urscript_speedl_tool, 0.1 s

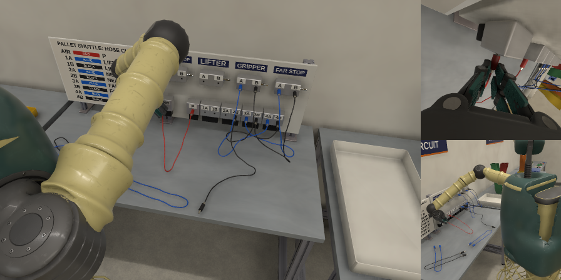R -185 756 1067, 61 79 -7, 78 -61 -15, 13. Base. Camera 1665, 2 65 76, 100 -3 0

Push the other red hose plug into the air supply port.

speedl(in_tool([0.037, -0.004, -0.003, 0.00, 0.00, 0.00]), a=5)
rq_move(255)
set_base([0.000, 0.000, 0.00])
